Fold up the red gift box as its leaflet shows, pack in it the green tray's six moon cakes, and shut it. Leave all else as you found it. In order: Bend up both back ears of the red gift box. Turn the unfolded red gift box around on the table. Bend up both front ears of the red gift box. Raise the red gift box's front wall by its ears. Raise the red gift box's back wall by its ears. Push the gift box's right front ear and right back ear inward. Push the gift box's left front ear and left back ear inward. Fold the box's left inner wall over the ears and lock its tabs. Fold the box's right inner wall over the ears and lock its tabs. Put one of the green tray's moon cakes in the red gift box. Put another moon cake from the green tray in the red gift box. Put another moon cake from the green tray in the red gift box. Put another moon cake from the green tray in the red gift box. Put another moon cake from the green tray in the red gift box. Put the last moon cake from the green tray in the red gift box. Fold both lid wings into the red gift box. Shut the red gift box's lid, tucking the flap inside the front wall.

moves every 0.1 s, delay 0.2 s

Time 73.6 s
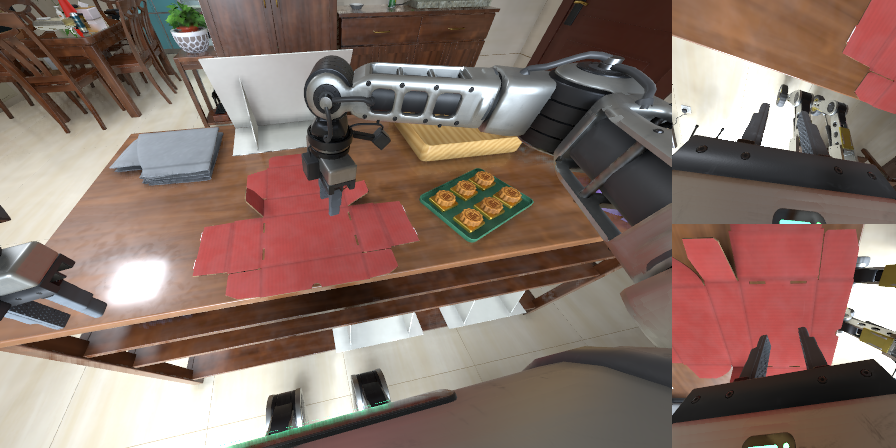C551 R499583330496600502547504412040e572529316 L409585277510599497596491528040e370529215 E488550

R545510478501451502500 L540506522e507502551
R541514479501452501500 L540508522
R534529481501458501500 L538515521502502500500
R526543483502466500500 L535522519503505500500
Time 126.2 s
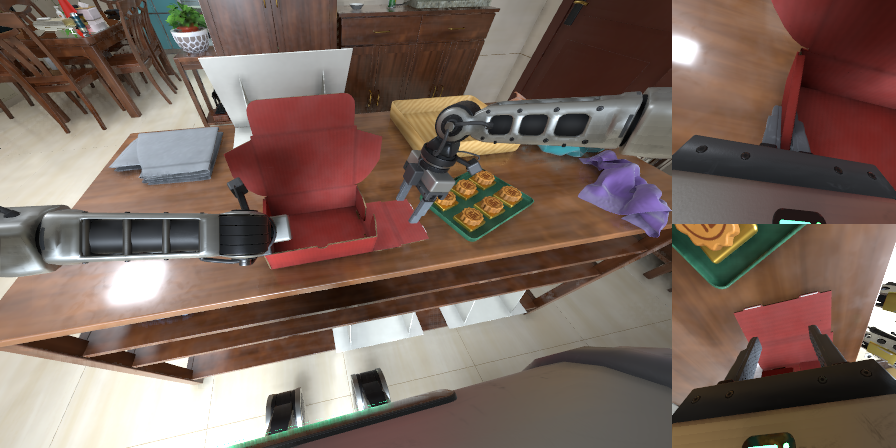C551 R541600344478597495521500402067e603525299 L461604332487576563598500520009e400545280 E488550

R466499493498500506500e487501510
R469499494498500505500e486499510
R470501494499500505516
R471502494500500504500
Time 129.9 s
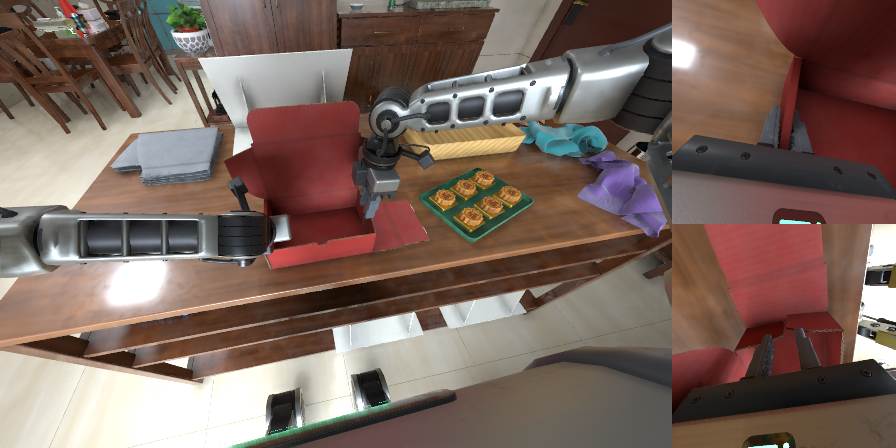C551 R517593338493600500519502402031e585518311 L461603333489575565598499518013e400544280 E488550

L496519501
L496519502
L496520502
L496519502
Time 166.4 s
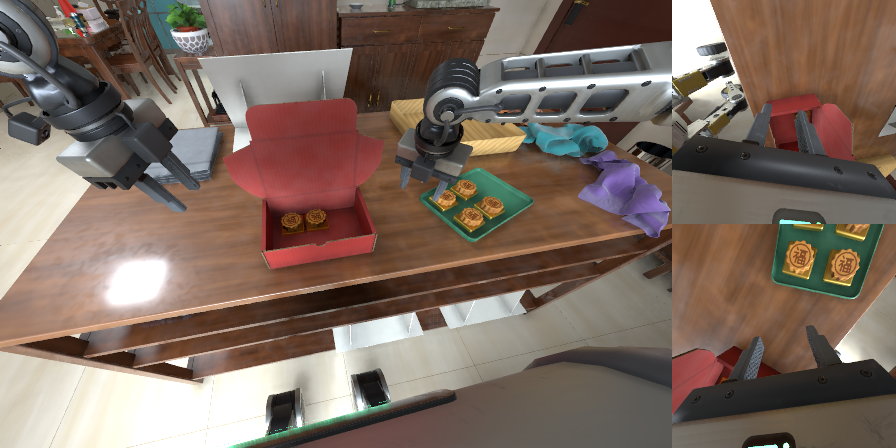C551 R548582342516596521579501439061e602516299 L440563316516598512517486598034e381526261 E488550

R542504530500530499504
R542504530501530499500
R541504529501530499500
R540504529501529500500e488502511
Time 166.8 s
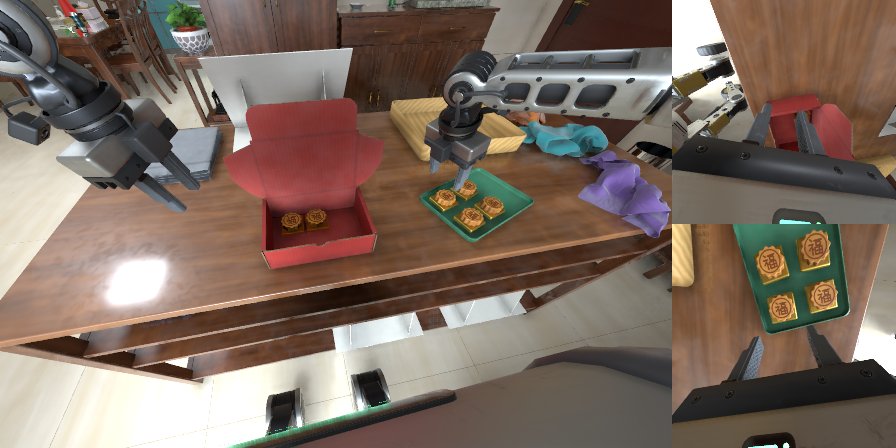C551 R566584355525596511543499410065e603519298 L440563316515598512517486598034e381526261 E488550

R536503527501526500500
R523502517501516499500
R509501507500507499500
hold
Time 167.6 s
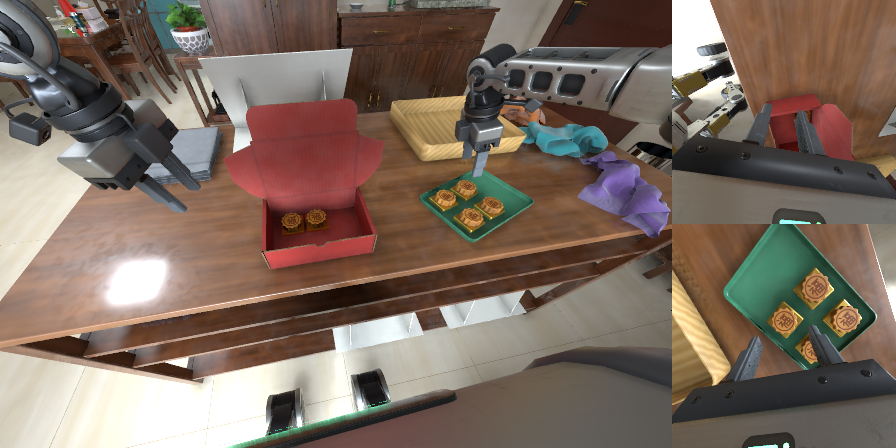C551 R587586369528596498494500400065e597521304 L440563316515598512517486598034e381526261 E488550

R508531499501498500500
R511538499500498500500
R510535499500499500497
R506524499
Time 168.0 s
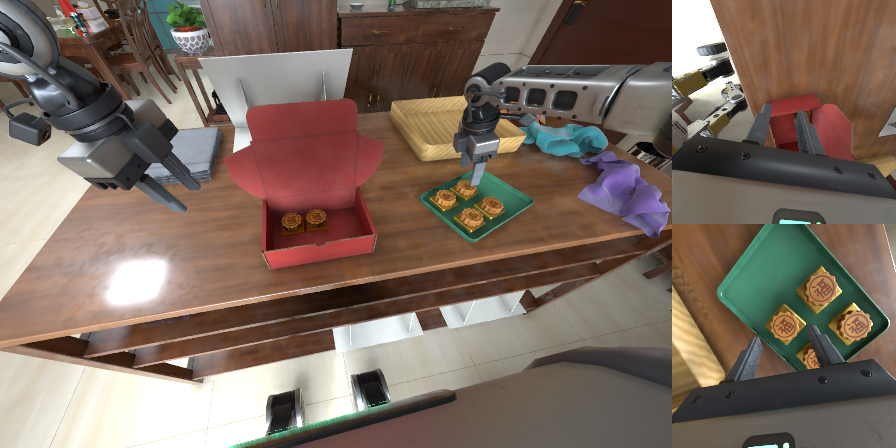C551 R589595369528596499496500400065e598524303 L440563316515598512517486598034e381526261 E488550

R503513500
hold
R501501500
R500500500500500500494
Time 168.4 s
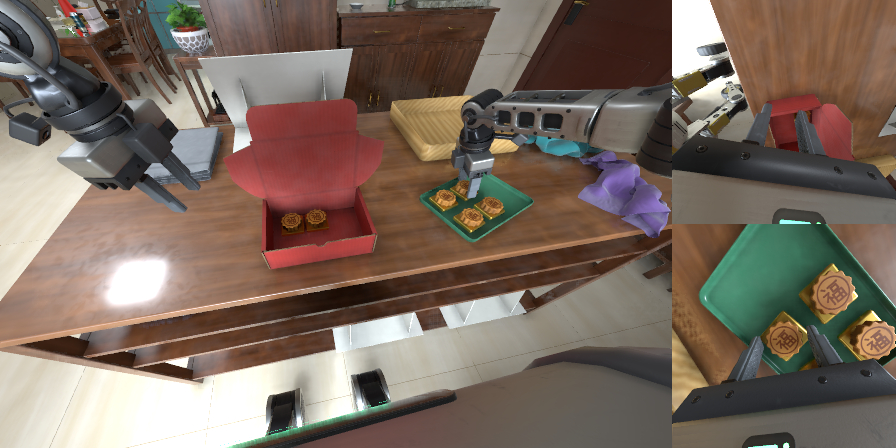C551 R591604368528596499497500400062e597528304 L440563316515598512517486598034e381526261 E488550

R500500500
R500500500500500500494
hold
R500500500500500500494
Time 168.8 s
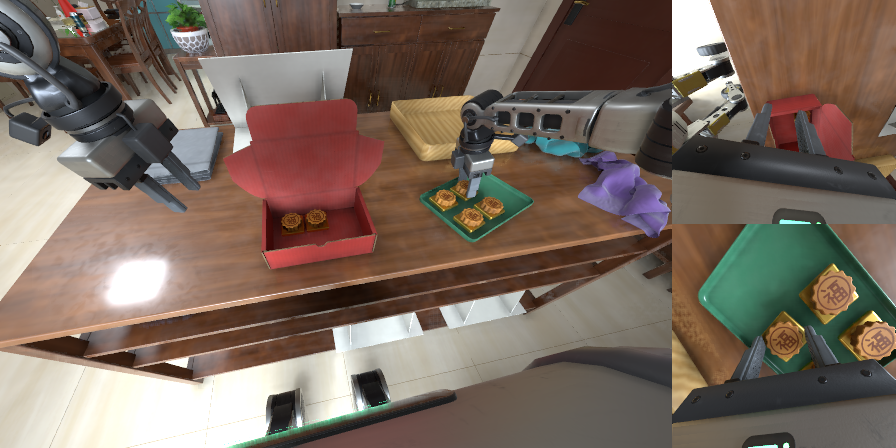C551 R591604368528596499497500400050e597529304 L440563316515598512517486598034e381526261 E488550

hold
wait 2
R500498500500500500494
R499489500
R497478500
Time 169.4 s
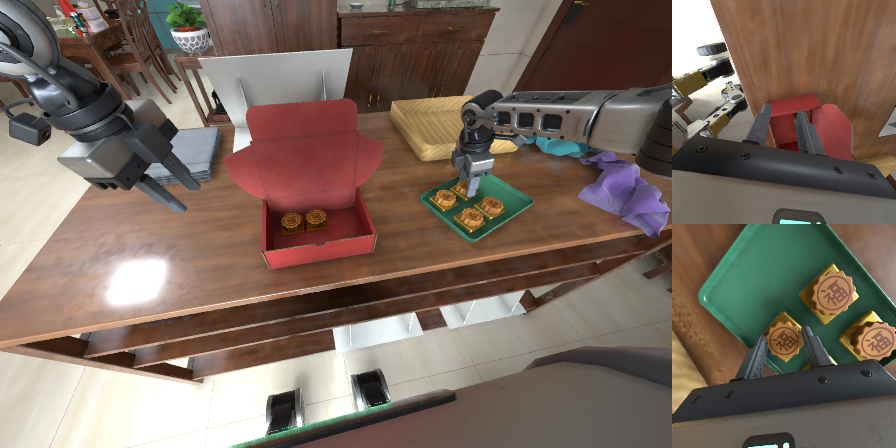C551 R591604368528596499497500400048e597529304 L440563316515598512517486598034e381526261 E488550

R495474499
R494475499
R496485500
R498495500
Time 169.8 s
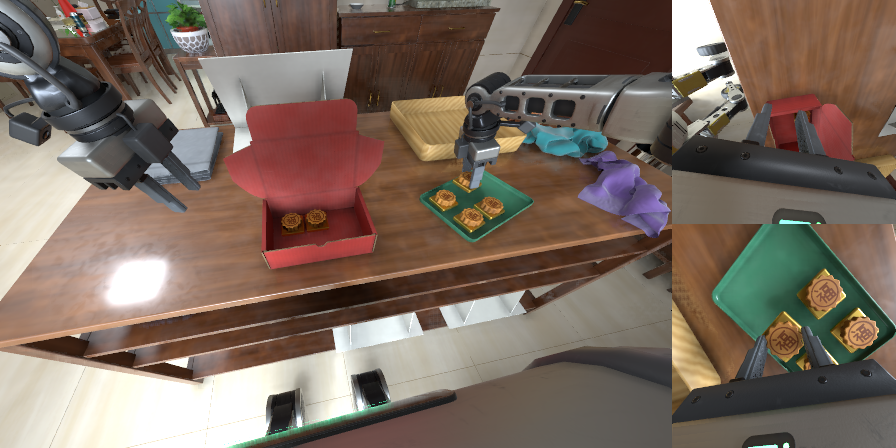C551 R590595368528596499497500400048e599525303 L440563316515598512517486598034e381526261 E488550

hold
hold
R482485489
R465471478500499500500e506482493
R460471474500494500500
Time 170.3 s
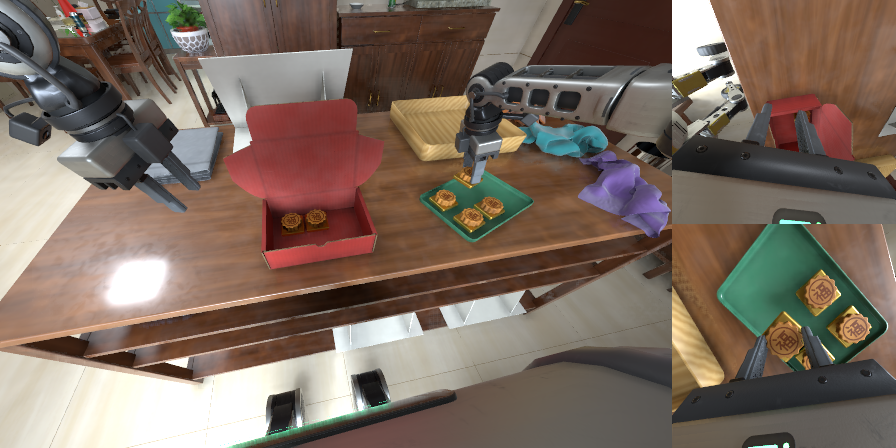C551 R589592368528596499497500400048e599524303 L440563316515598512517486598034e381526261 E488550

R463481475499489500500
R466491478499481500500
R467496479499474500500
R467498479500472501500
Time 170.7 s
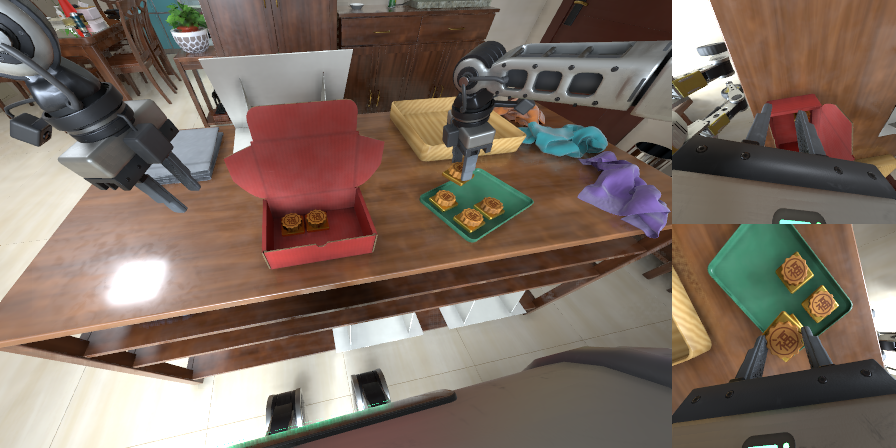C551 R573582358528596502506501400048e601518300 L440563316515598512517486598034e381526261 E488550

R466498479500472501500
R466499479500471500500
R466499478499471500500
R466499479499472500500e496496503
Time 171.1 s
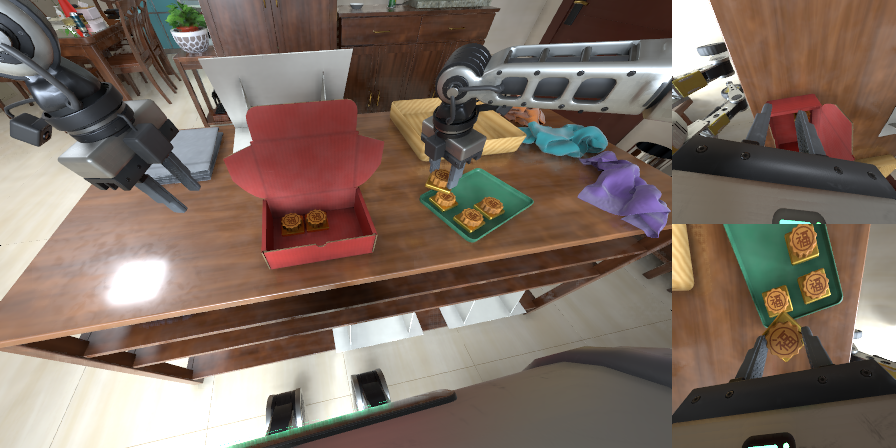C551 R559581349525596513545501411048e602517299 L440563316515598512517486598034e381526261 E488550

R466499480500472500500e492494505
R464500482500474500500e488495508
R461500486499479500500e481495513
R452501494499488501500
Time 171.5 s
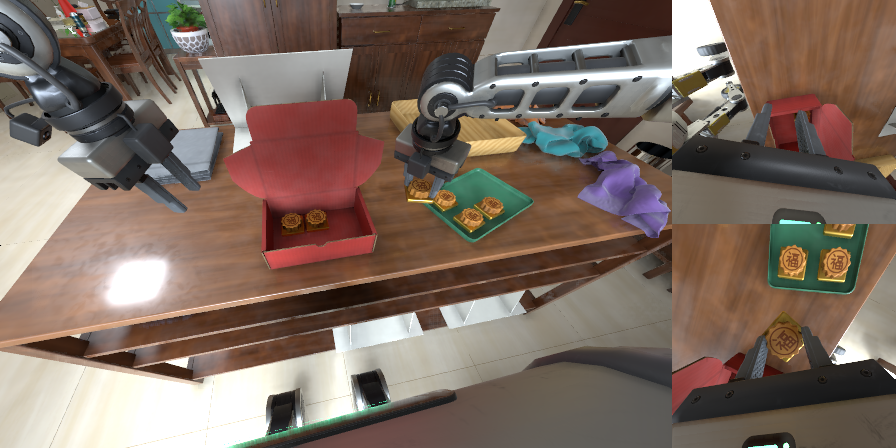C551 R544580340517596523579500438048e600515301 L440563316515598512517486598034e381526261 E488550

R443502500
R440505505
R443510508
R457527514
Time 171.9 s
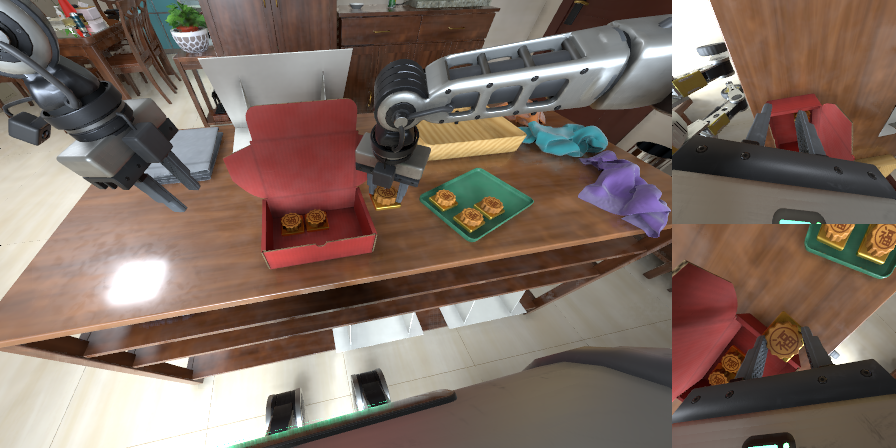C551 R523580337512596525590500456048e585514309 L440563316515598512517486598034e381526261 E488550

R474541519501500500500
R489540515
R498530506
R501522501
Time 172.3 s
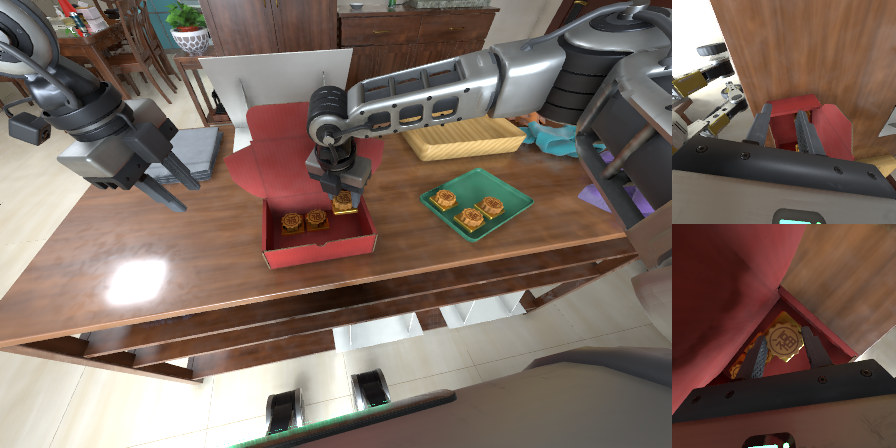C551 R504591343513596524589499455048e565520317 L440563316515598512517486598034e381526261 E488550

R501517500e497507501
R501512500e499502500
R501508500 Le500500500
hold
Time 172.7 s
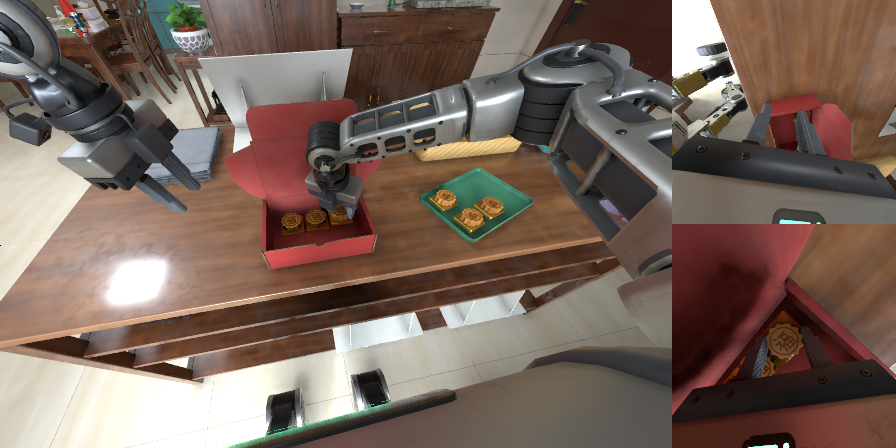C551 R503603344513596525590500455048e563526317 L440563316515598512517486598034e381527261 E488550

R500500500500500500510
R501502500500500500507
hold
R500500500
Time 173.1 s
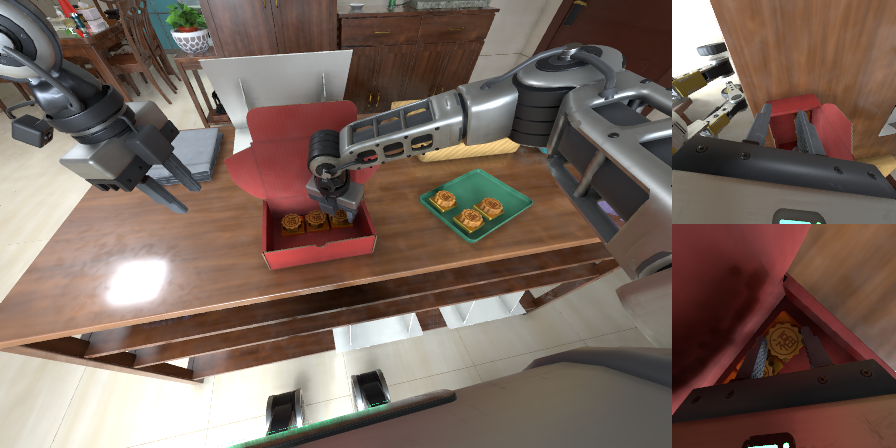C551 R503605344513596525590500455052e562526318 L440563316515598512517486597034e381527261 E488550

R500495499
R499475492
R501454484500500500503
R513449480
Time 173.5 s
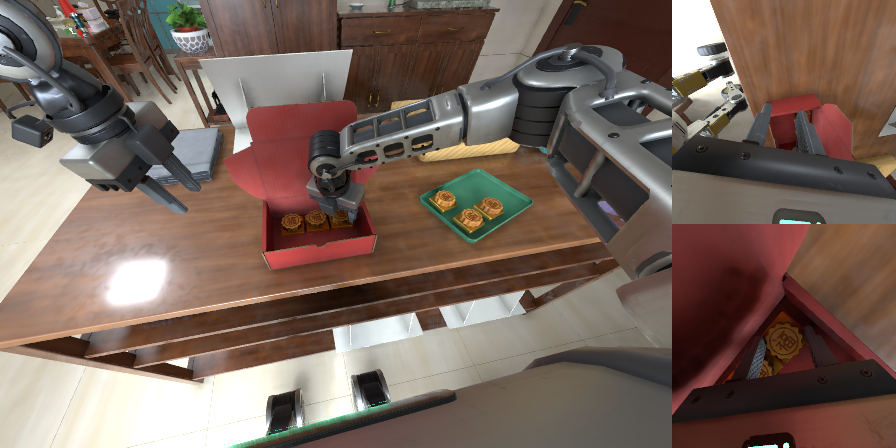C551 R503604344512596525590500455055e563526318 L440563316515598512517486598034e381526261 E488550

R529457481
R546475489
R557490498
R562497502
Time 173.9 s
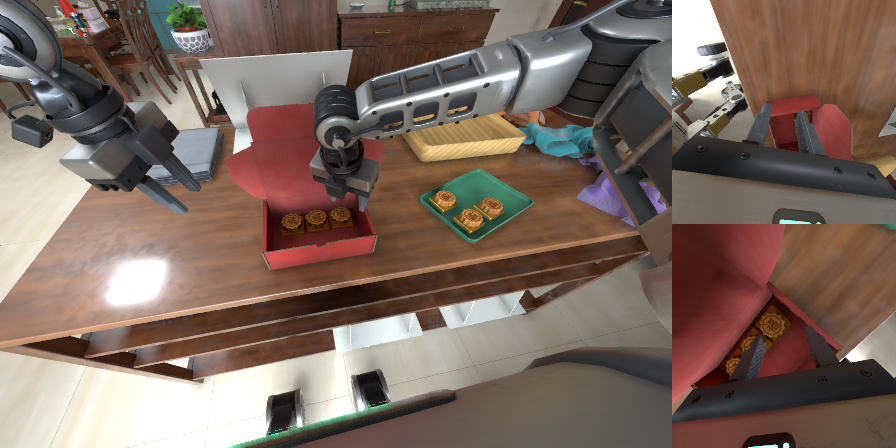C551 R509585336512596526590501456058e572515315 L440563316516598512517486598034e381527261 E488550

R562499503499500500500
R561501507497497500500
R560503511495494501503
R559504513493493502500
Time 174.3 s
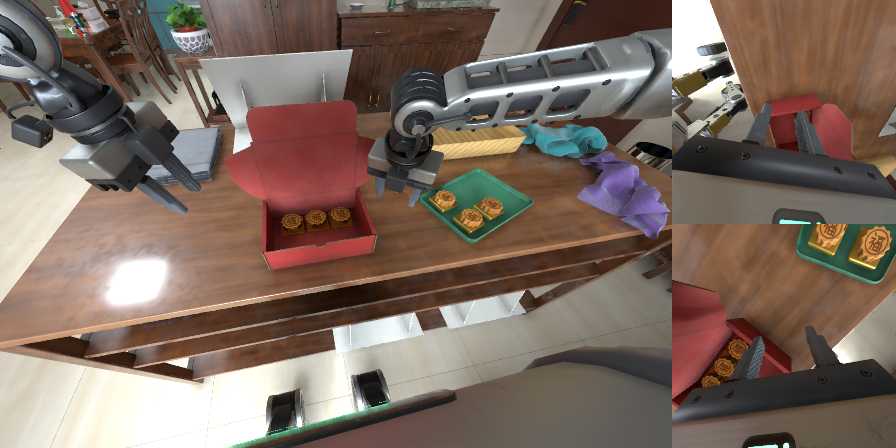C551 R535582336512596525590501456058e597516303 L440563316516598512517486598034e381526261 E488550

R558505514492493502500
R558505514493492501500
R558505515493492501504
R558504515493492502500
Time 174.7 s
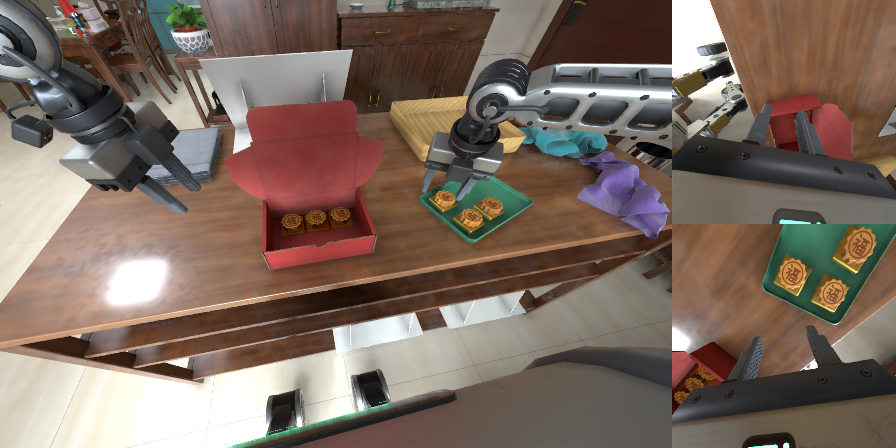C551 R561583342507598517594500465061e613521288 L440563316516598512517486597034e381527261 E488550

R558504515493492502500
R556504514493492502500
R551504513494492501500e498499502
R532503508496495500500e497496504
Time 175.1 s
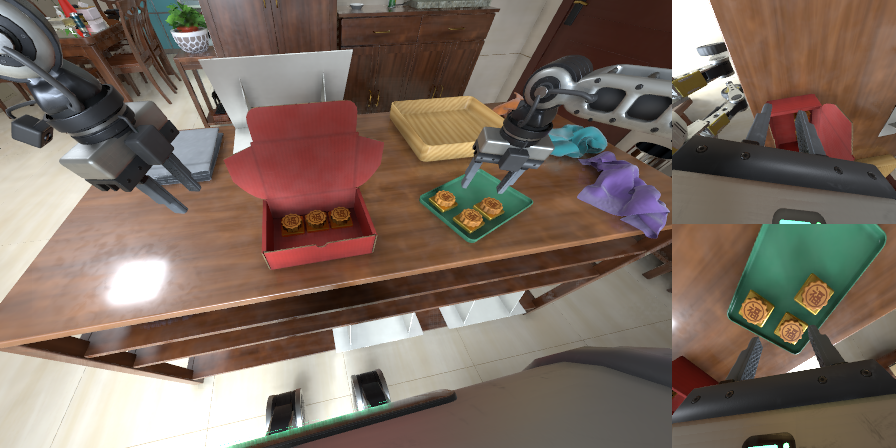C551 R586585348502600507597500476065e618524280 L440563316515598512517486598034e381527261 E488550

R513500504498498500500
hold
hold
hold
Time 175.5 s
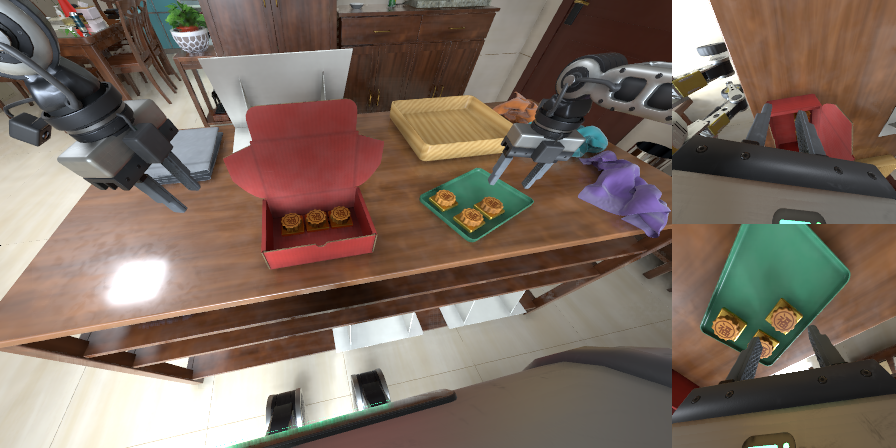C551 R601586351499600500599501484065e617523281 L440563316515598512517486598034e381526261 E488550

R500516501
R501533501501499500500
R501539501
R500536500500500500497
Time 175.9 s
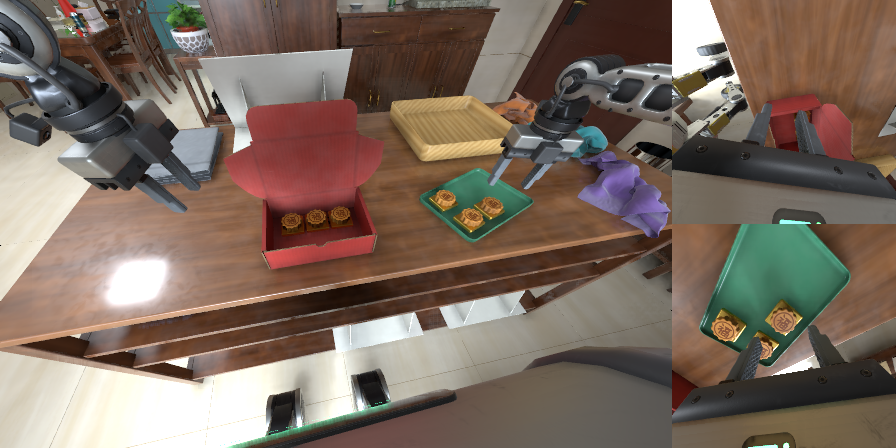C551 R601588352500600500599500484065e617523282 L440563316515598512517486597034e381526261 E488550

R500525500
R500514500
R500505500
R500501500
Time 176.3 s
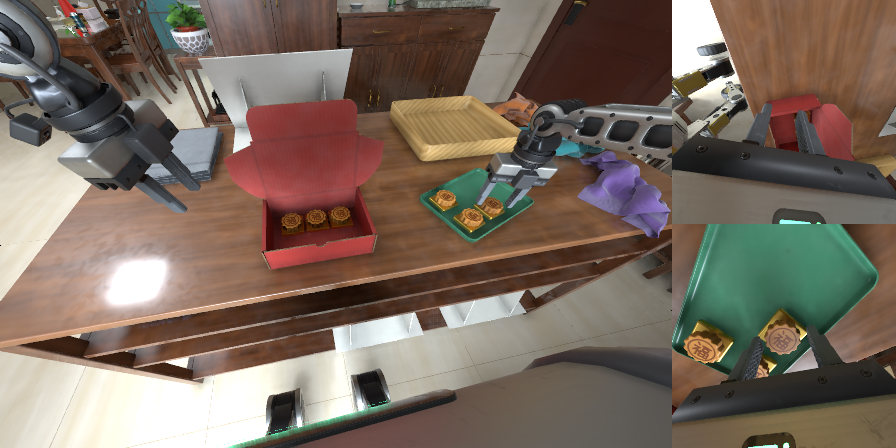C551 R602603352500600500599500484062e616527284 L440563316515598512517486598034e381526261 E488550

R500500500500500500494
hold
R500500500500500500494
hold
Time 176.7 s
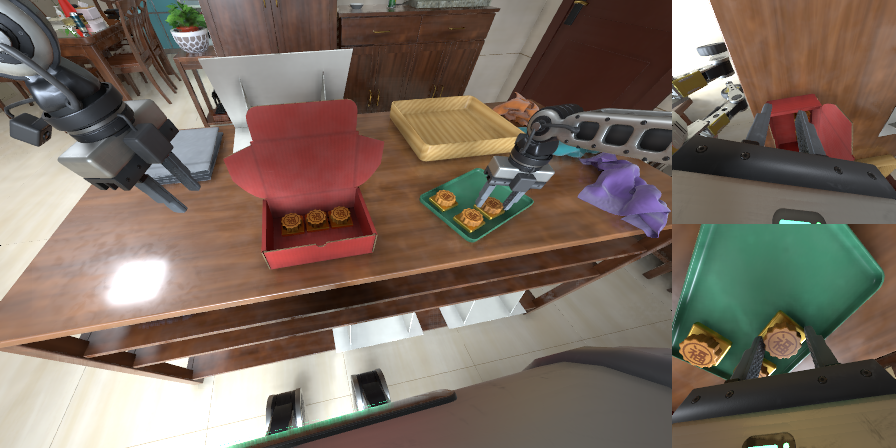C551 R602605352500600500599500484056e616527285 L440563316515598512517486598034e381526261 E488550

R500500500500500500494
hold
hold
hold
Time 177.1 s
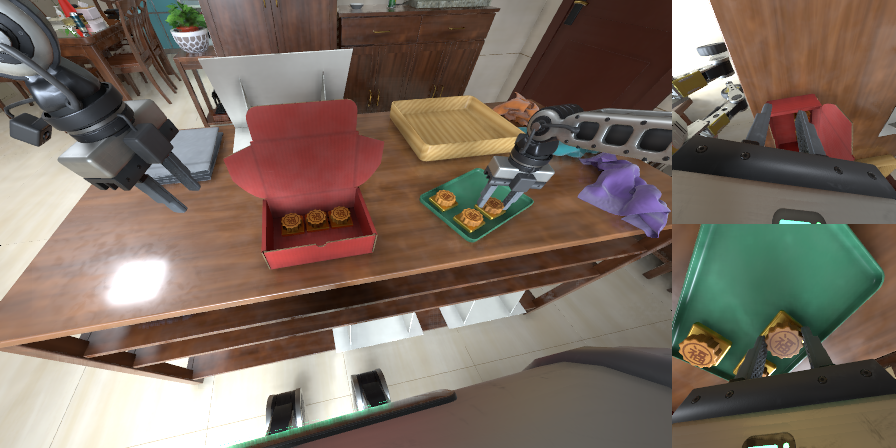C551 R602605352500600500599500484048e616527284 L440563316515598512517486598034e381526261 E488550

R500498500500500500494
R499489500
R498478500
R497473500
R496475499
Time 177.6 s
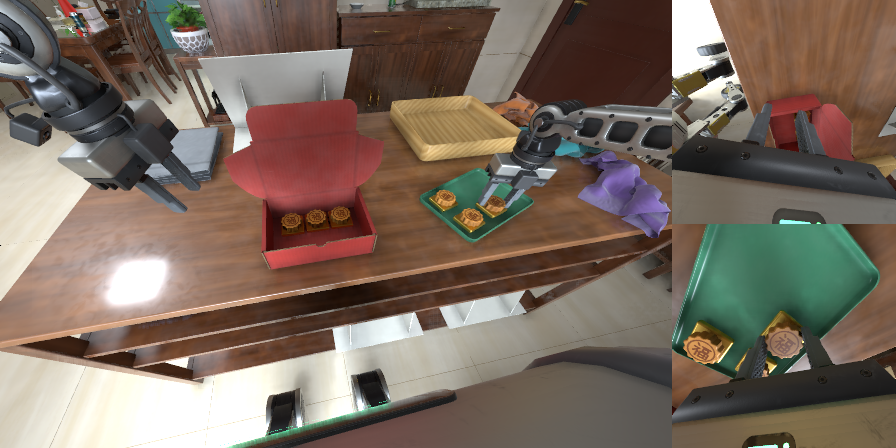C551 R601602352500600500599500484048e616527284 L440563316515598512517486598034e381526261 E488550

R497485499
hold
hold
hold
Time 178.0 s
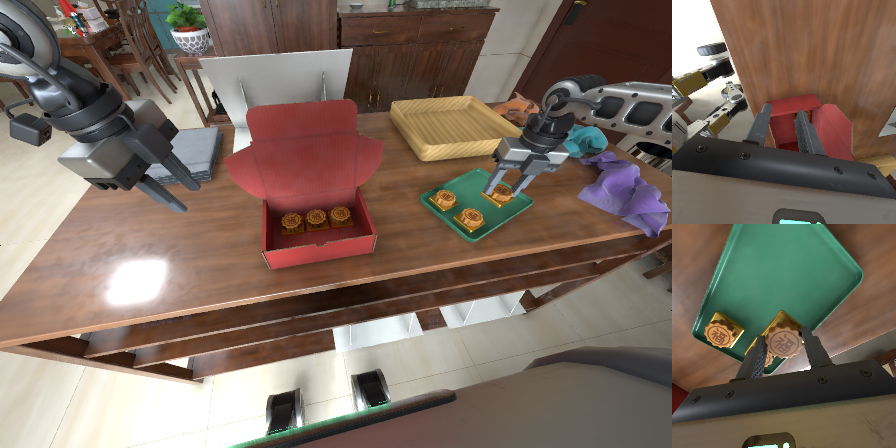C551 R600593351500600500599500484048e617525282 L440563316515598512517486598034e381526261 E488550

R479484495
R457470489
R445469486500502499500e496489505
R442479485500506500500e493488509
R441489485500509500500
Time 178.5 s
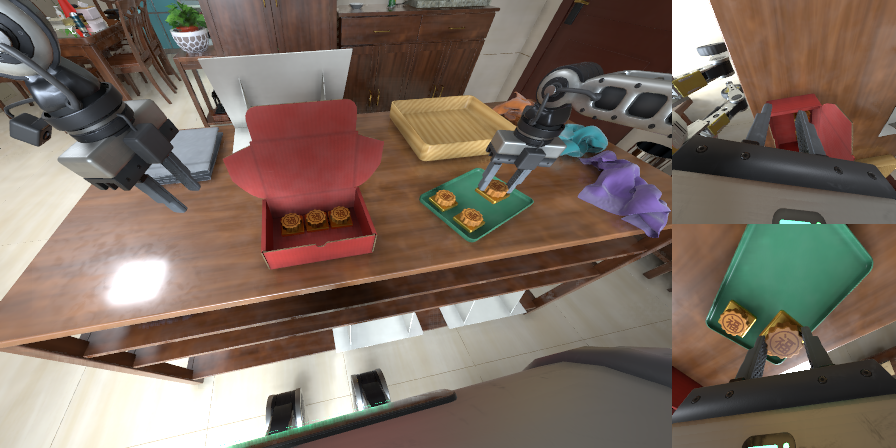C551 R591587349500600500599500484048e617524282 L440563316515598512517486598034e381526261 E488550

R439495484499510501500
R438498484499511501500
R438499484500511501500e475489526
R438499485500511500500
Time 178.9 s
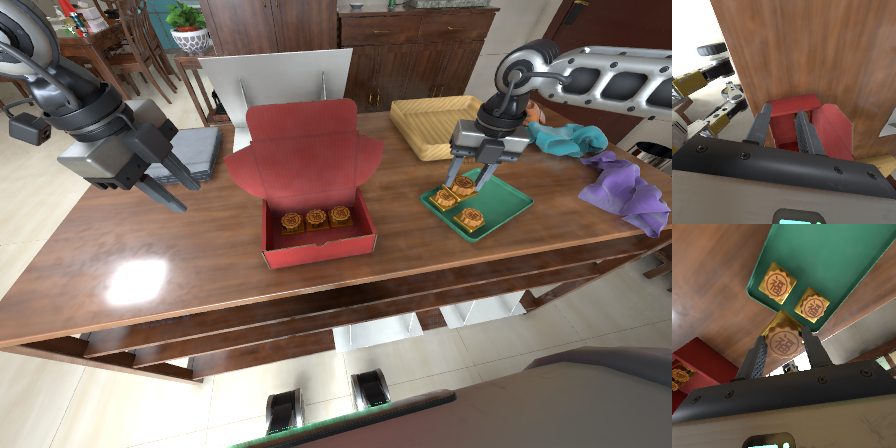C551 R565580343501600500596500473048e612519288 L440563316515598512517486598034e381526261 E488550

R438499485500510500500
R438500486500506501500
R438501487
R438501488e452493525
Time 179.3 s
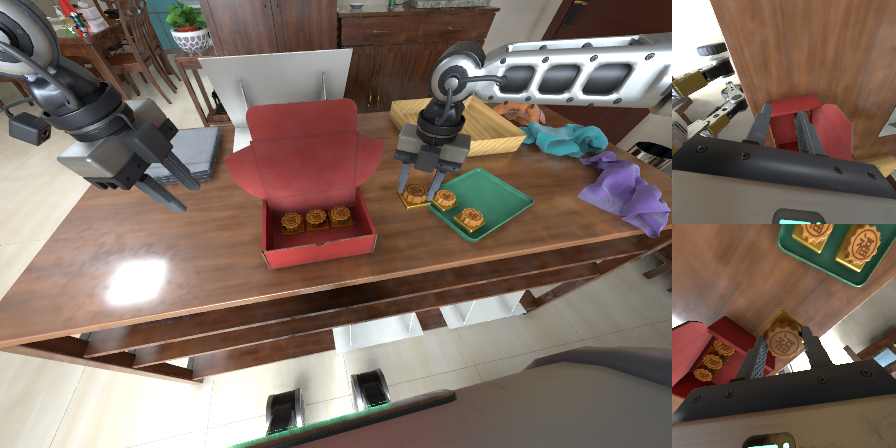C551 R538580336501600500591499457048e600515301 L440563316515598512517486598034e381526261 E488550

R438501489
R438500489
R438501488
R438504488
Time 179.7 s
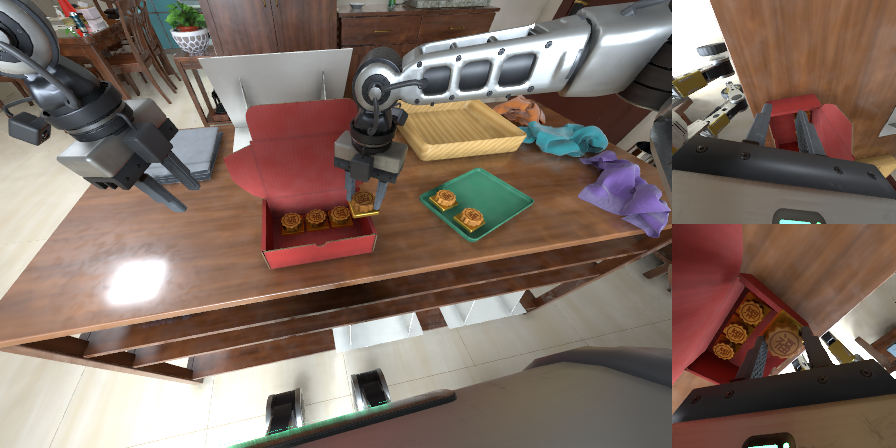C551 R511580331500600500590500456048e579512312 L440563316515598512517486598034e381526261 E488550

R441510488
R454527487e454514503
R469543488e466519501
R485541493
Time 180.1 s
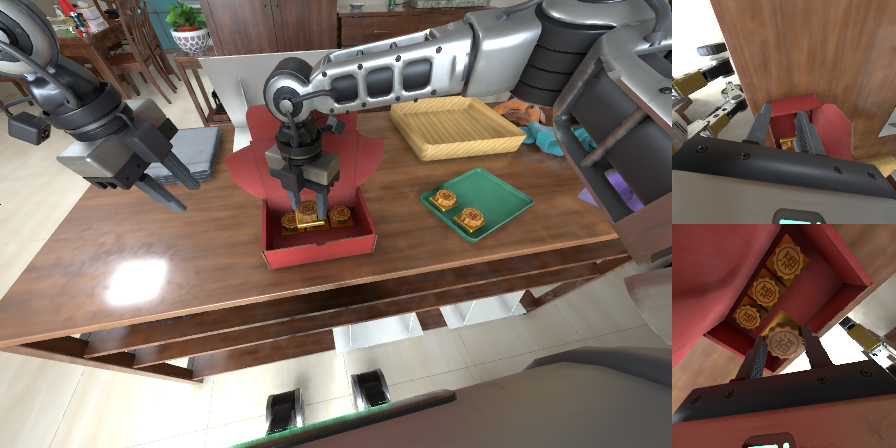C551 R484583326501600500590499456048e554514317 L440563316515598512517486598034e381526261 E488550

R497531498
R501522501
R501517501
R501512501
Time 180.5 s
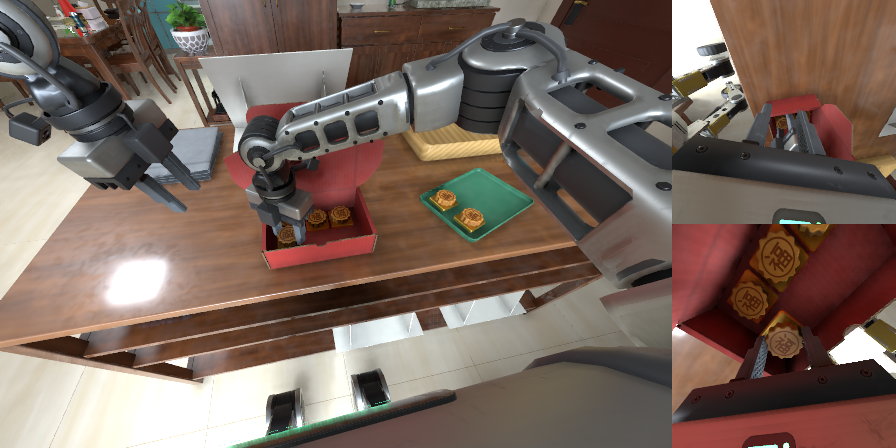C551 R475599322500600500590500456048e544522317 L440563316515598512517486598034e381526261 E488550

R501508500
R500504500
R500501500500501500510
R500501500500501500507
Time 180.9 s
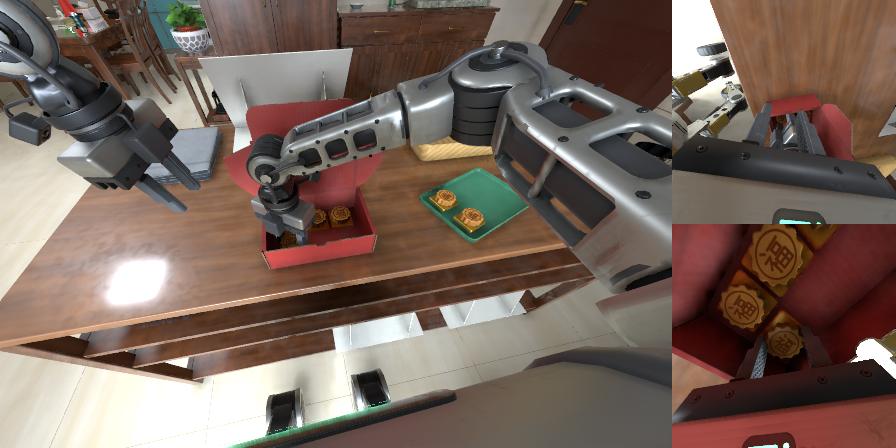C551 R475605322500600500590500456048e543525317 L440563316515598512517486598034e381526261 E488550

hold
hold
R501495500
R504474502
